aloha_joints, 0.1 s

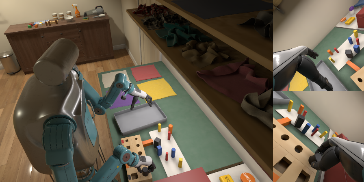R joints -3 25 -24 127 -1 -77 34, 371 -193 73, 0 0 -100, 100 0 0, 28, tips 14 24 125, 21 67 126, 4 67 125. L joints 25 -1 -24 130 -8 -115 19, 428 117 243, 0 0 -100, -100 0 0, 96, tips 15 12 123, 21 -106 124, 4 -106 125. Torso joints 367. Base. Camera 265 -756 1033, 13 79 -60, 98 -20 -6
[0.445, -0.020, -0.417, 2.268, -0.145, -2.011, 0.335, 1.00, 0.015, 0.012, 0.123, 0.021, -0.106, 0.124, 0.004, -0.106, 0.125, -0.057, 0.437, -0.415, 2.223, -0.012, -1.346, 0.595, 0.29, 0.014, 0.024, 0.125, 0.021, 0.067, 0.126, 0.004, 0.067, 0.125, 0.367, 0.000, 0.000, 0.000]

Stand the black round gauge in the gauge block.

[0.445, -0.020, -0.417, 2.268, -0.145, -2.011, 0.335, 1.00, 0.015, 0.012, 0.123, 0.021, -0.106, 0.124, 0.004, -0.106, 0.125, -0.058, 0.437, -0.415, 2.221, -0.012, -1.344, 0.595, 0.33, 0.014, 0.022, 0.125, 0.021, 0.068, 0.126, 0.004, 0.070, 0.125, 0.367, 0.000, 0.000, 0.000]
